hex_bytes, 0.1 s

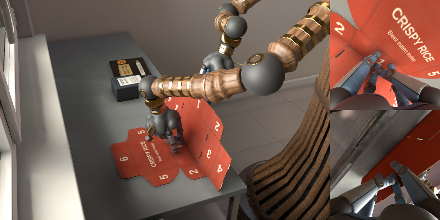R 161 701 1141, -35 91 -22, -86 -40 -32, 0, tips 0 27 160, 32 5 189, -1 33 189, -32 4 190. L 24 854 1035, 26 96 10, -90 28 -34, 0, tips 0 -27 161, 29 -4 189, -1 -37 191, -32 -4 190. Base. Camera 1675, 0 56 83, 100 0 0

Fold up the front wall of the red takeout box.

8018EC83D81F803805FFF800800800800800800800800800800800800800800800800800800FFF80080C80B8107ED7F9800800800800800800800800800
